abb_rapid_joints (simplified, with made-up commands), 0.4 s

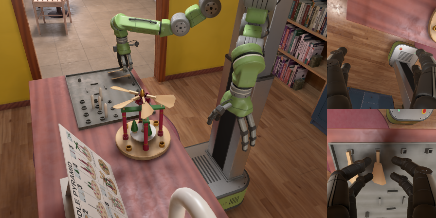R joints 22 -12 52 55 46 -126 -69, 445 -334 85, -7 6 -100, -3 100 6, 37, tips 19 -26 147, 18 27 147, -18 26 147, -18 -26 147. L joints 50 -25 94 47 66 -155 122, 334 497 279, 0 1 -100, 27 -96 -1, 126, tips 18 74 147, 18 -74 147, -18 -74 147, -18 74 147. Torso joints 843. Base. Camera 810 1034 879, -32 -72 -61, -93 38 4
T_ROB_R: MoveAbsJ [21.8,-11.6,52.3,55.2,46.3,-125.8,-69.1], v10, fine, tool0;
T_ROB_R: g_MoveTo 36.9;
T_ROB_R: Set_thumb [18.5,-25.9,146.7];
T_ROB_R: Set_index [18.4,27.0,147.2];
T_ROB_R: Set_middle [-18.4,26.1,146.8];
T_ROB_R: Set_ring [-18.4,-25.9,146.9];
T_ROB_L: MoveAbsJ [49.9,-24.7,93.7,47.0,66.2,-155.1,122.2], v10, fine, tool0;
T_ROB_L: g_MoveTo 126.1;
T_ROB_L: Set_thumb [18.4,74.0,146.6];
T_ROB_L: Set_index [18.4,-74.1,146.5];
T_ROB_L: Set_middle [-18.4,-74.1,146.5];
T_ROB_L: Set_ring [-18.4,74.1,146.5];
Set_torso [843.0];
Set_base [0.0,0.0,0.0];

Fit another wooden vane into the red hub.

T_ROB_R: MoveAbsJ [22.9,-10.6,51.0,54.8,44.8,-124.3,-69.6], v30, fine, tool0;
T_ROB_R: g_MoveTo 36.7;
T_ROB_R: Set_thumb [18.5,-26.3,146.7];
T_ROB_R: Set_index [18.4,26.7,147.1];
T_ROB_R: Set_middle [-18.4,26.2,146.7];
T_ROB_R: Set_ring [-18.4,-25.7,146.9];
Set_base [0.0,0.1,0.0];
